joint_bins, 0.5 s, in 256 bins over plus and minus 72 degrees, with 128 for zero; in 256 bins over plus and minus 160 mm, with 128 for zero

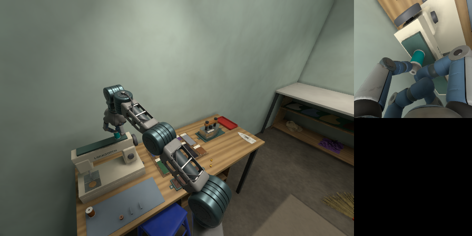R joints 33 -57 50 27 5 79 -90, 748 143 331, 37 15 -92, -33 94 2, 12, tips 0 -15 157, 21 0 124, 0 16 158, 23 0 98. Torso joints 598. Base. Camera 18 122 811, 75 -38 -54, -45 -89 0

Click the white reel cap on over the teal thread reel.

125 131 126 127 128 130 127 22 128 124 125 128 128 128 128 127 127 128 128 128 128 128 128 128
